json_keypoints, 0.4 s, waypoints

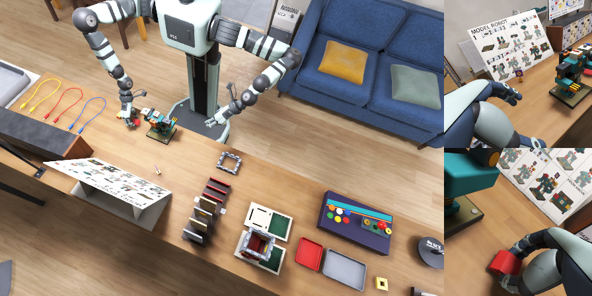R 473 -117 26, -3 21 -98, 100 9 -1, 26, tips 12 19 104, 21 58 106, 6 59 105, -8 34 52. L 382 282 201, -13 -57 -81, -98 20 2, 64, tips 12 -1 104, 20 -77 106, 6 -78 105, -8 -34 55. Base. Camera 964 521 1154, -43 -13 -89, -40 91 6
{"right": {"points": [476.9, -142.5, 143.5, 450.2, -118.8, 26.6, 496.3, -114.7, 26.1], "thumb": [12.0, 19.2, 104.2], "index": [20.8, 57.7, 105.6], "middle": [5.8, 58.6, 104.8], "ring": [-8.1, 33.6, 52.4]}, "left": {"points": [397.4, 349.4, 298.3, 341.0, 290.1, 201.2, 422.9, 273.2, 199.9], "thumb": [12.3, -1.3, 104.2], "index": [19.6, -77.4, 105.6], "middle": [5.6, -77.6, 105.0], "ring": [-8.2, -34.0, 55.3]}, "base": [0.0, 0.0, 0.000]}

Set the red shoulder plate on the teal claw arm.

{"right": {"points": [476.1, -129.5, 231.1, 456.3, -105.4, 114.1, 487.9, -102.1, 113.8], "thumb": [14.6, 43.9, 95.8], "index": [18.4, 42.8, 101.6], "middle": [4.6, 46.5, 100.9], "ring": [-8.1, 33.6, 50.4]}, "left": {"points": [396.8, 349.9, 298.5, 340.6, 290.4, 201.3, 422.1, 273.6, 200.1], "thumb": [12.4, -1.5, 104.6], "index": [19.5, -77.2, 105.5], "middle": [5.5, -77.8, 105.0], "ring": [-8.2, -34.0, 55.4]}, "base": [0.2, -0.1, 0.000]}
